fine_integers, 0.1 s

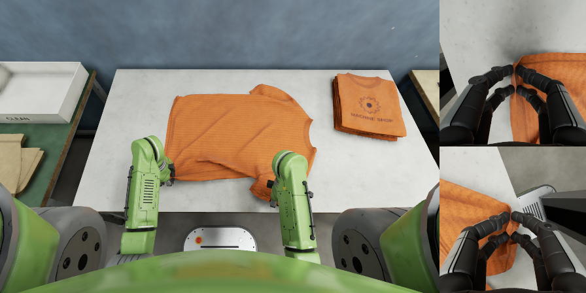R 250 -222 36, -20 -11 -97, -92 36 14, 0, tips 19 -11 146, 18 5 147, -18 2 147, -18 -13 146. L 345 205 34, 0 0 -100, 100 -1 0, 0, tips 18 11 147, 18 -5 148, -18 -3 147, -18 13 147. Base. Head 0 63. Camera 94 0 807, 45 0 -89, 0 -100 0
25043,-22220,3608,16525,-23973,-261,0,1859,-1057,14623,1842,508,14741,-1842,249,14687,-1842,-1325,14620,34451,20495,3387,22255,22143,29,0,1844,1084,14677,1842,-512,14775,-1842,-284,14716,-1842,1299,14681,0,0,0,-7,11007

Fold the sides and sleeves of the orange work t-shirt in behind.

24123,-23479,3604,16833,-22882,-245,0,1845,2088,12572,1842,-4096,10956,-1842,-4038,10962,-1842,3051,11504,34294,20594,3456,22259,22149,27,0,1845,-2259,12511,1842,4090,10894,-1842,4140,10947,-1842,-3180,11420,2,8,2,-7,10999
